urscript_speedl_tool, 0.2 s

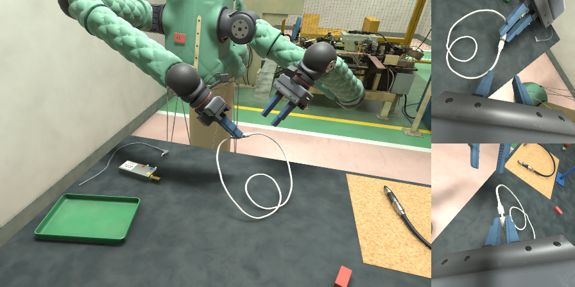R 68 385 710, 71 70 -9, 34 -45 -83, 12. L 171 361 770, -58 80 -14, -45 -17 88, 42. Camera 534, 1 51 86, 100 -2 0

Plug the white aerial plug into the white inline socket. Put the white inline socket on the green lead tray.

speedl(in_tool([-0.025, 0.088, -0.191, -0.06, -0.07, 0.24]), a=5) # right
rq_move(255) # right
speedl(in_tool([-0.058, 0.091, -0.082, 0.44, 0.04, 0.25]), a=5) # left
rq_move(157) # left
